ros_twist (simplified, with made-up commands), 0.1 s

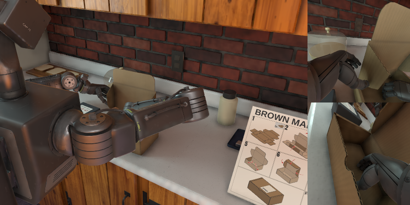R 498 -29 915, 1 -1 -100, 80 60 0, 47, tips 12 10 105, 18 70 105, 3 68 105, -11 69 102, -23 71 92. L 582 97 1035, -4 -76 -64, -100 6 -1, 47, tips 14 -7 104, 18 -66 105, 4 -66 105, -10 -66 102, -23 -68 92. Base. Camera -331 -542 1589, 81 38 -46, 42 -91 0

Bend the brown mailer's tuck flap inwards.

right_twist: {linear: {x: 0.000, y: 0.000, z: 0.000}, angular: {x: 0.00, y: 0.00, z: 0.00}}
right_gripper: {position: 0.044}
right_thumb: {thumb_x: 0.000, thumb_y: 0.000, thumb_z: 0.000}
right_index: {index_x: 0.000, index_y: 0.000, index_z: 0.000}
right_middle: {middle_x: 0.000, middle_y: 0.000, middle_z: 0.000}
right_ring: {ring_x: 0.000, ring_y: 0.000, ring_z: 0.000}
right_little: {little_x: 0.000, little_y: 0.000, little_z: 0.000}
left_twist: {linear: {x: 0.017, y: 0.048, z: 0.042}, angular: {x: 0.08, y: -0.31, z: -0.41}}
left_gripper: {position: 0.037}
left_thumb: {thumb_x: -0.002, thumb_y: -0.013, thumb_z: 0.001}
left_index: {index_x: 0.000, index_y: 0.000, index_z: 0.000}
left_middle: {middle_x: 0.000, middle_y: 0.000, middle_z: 0.000}
left_ring: {ring_x: 0.000, ring_y: 0.000, ring_z: 0.000}
left_little: {little_x: 0.000, little_y: 0.000, little_z: 0.000}
cmd_vel: {linear: {x: 0.000, y: 0.000}, angular: {z: 0.00}}
